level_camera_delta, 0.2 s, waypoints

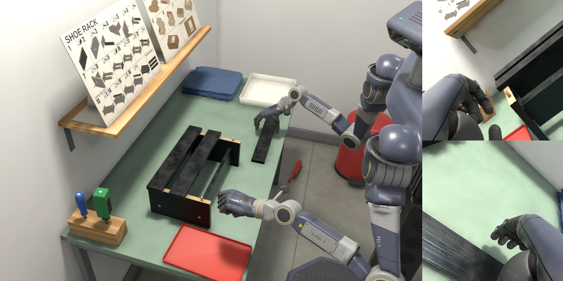R 271 1041 1413, 0 100 0, -95 0 31, 81, tips 15 -1 124, 21 94 126, 4 94 126, -12 95 121, -27 96 107. L 50 934 821, -49 83 26, 74 55 -39, 7, tips 18 -31 106, 18 -63 108, 6 -44 74, -10 -40 66, -21 -39 60. Base. Camera 1093, 0 62 79, 100 0 0

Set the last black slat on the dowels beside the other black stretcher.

R500523499500500501499t500500500i500500500m500500500r500500500l500500500 L500500501499501500499t499500500i500500500m500500500r500500500l499499499 B501500500
